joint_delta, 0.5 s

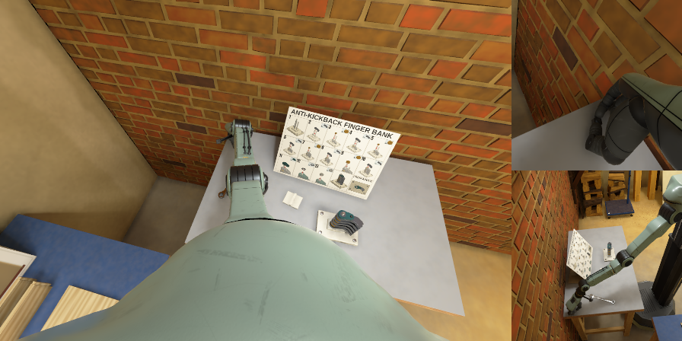R joints -9 43 32 12 -38 -20, 809 158 838, 2 0 -100, 93 36 2, 3, tips 22 39 128, 24 70 130, 8 53 77, -13 50 69. Torso joints 743. Base. Camera 98 4 1709, 53 3 -85, 5 -100 0

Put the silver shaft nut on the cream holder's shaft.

R500468620481412526497t500507497i501493497m500500500r500501498 B500500500
